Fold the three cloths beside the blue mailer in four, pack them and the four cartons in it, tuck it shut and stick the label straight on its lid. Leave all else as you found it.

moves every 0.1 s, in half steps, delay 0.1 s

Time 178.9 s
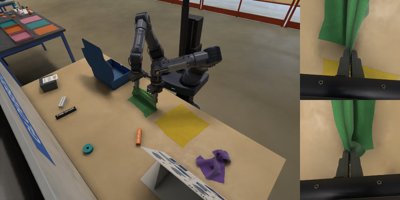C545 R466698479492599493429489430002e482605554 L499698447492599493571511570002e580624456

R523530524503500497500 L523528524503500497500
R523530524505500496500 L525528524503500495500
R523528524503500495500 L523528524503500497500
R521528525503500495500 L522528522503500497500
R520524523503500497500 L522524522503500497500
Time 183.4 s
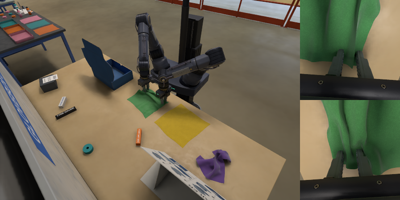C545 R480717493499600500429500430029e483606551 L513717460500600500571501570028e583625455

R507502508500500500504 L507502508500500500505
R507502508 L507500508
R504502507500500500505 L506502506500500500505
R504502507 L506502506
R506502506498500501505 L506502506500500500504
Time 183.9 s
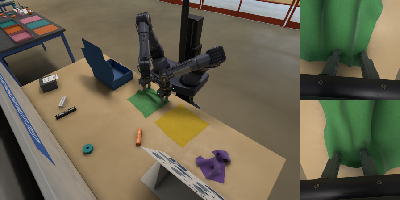C545 R482717495499600501429500430038e483606552 L514717462500600500572501570038e584625455

R507502508 L507500508
R506502506500498500504 L507502508500500500505
R504502507 L504502507
R504500507500500500500 L504502505
R504502505 L504500505
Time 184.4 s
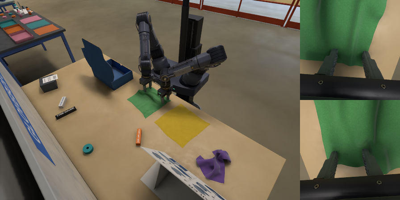C545 R483717496500600500429500429046e483605553 L515717463500600500571500570046e585624456

hold
hold
hold
R501494502 L501492502
R500482500500500500504 L500482500500500500504
R497466499 L499466496
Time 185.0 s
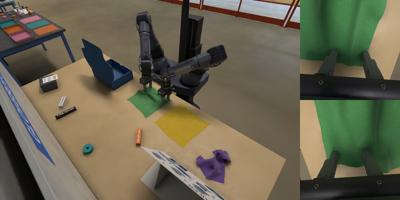C545 R483717497500600501429500429046e483605555 L516716464500600500572500570046e586623457

R494454496498502501500 L496456495
R489450491 L492452490
R483454487 L486454483
R477458480 L480456477
R471458476 L474458471
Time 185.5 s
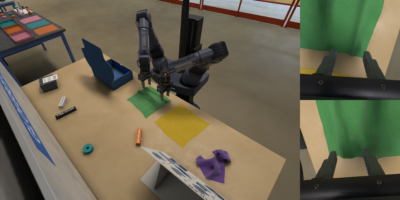C545 R480705494499600500429499430050e482603560 L513705460500600500571500570050e587620460

R468462473 L471462469
R465464471 L469464468
R468470473 L471470469
R470474474500500500500 L474472471
R479480480 L479480480e481514487
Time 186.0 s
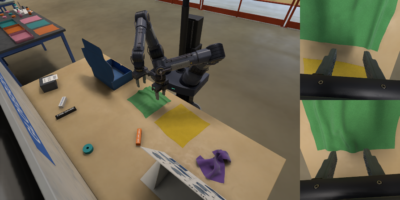C545 R471695486500600500429500430050e480605557 L505695451500600500571500570050e582622457

R486486488 L485488486
R494494496 L494494496
R498498501
hold
hold
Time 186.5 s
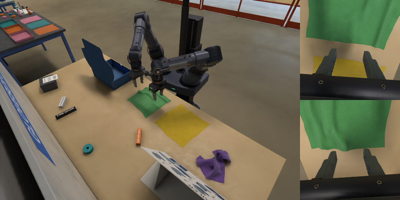C545 R468693483500600500429500430050e480605556 L503693449500600500571500570050e580624456

R503510503500502500500 L498510501
R505522509500504500500 L496522501500502500500
R506534513500506500500 L492536501500506500500
R509544514499508498497 L492546501500508500497
R508552510499508498500 L494552500500510500500
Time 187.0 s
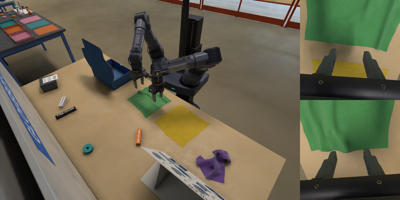C545 R469698485500600500427500432050e480606555 L502698448500600500573500568050e579625455

R504552507500508500500 L496552501498508501500
R502552506 L499550503498504501500
R501550504 L501550502500502500500e489524480
R501540502 L500540500e492522482
R501526502 L501526502e494514489
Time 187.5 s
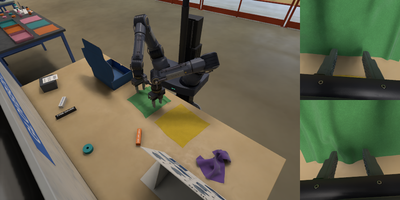C545 R470712486500600500423500436047e479608549 L500712448500600500577500564047e575631450

R501512504 L501512504
hold
hold
hold
R501502502 L500500500
R501504502 L501502502
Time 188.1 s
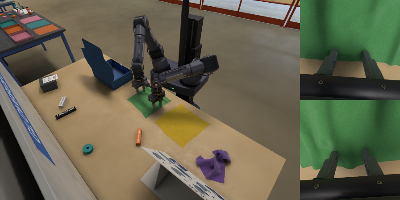C545 R470716486500600500423500436047e479609547 L501716448500600500577500564047e575633449

R501506502 L501504502
R501506502 L501506502
R501506502 L501506502
R501504502 L501506502
R501506502 L501506502
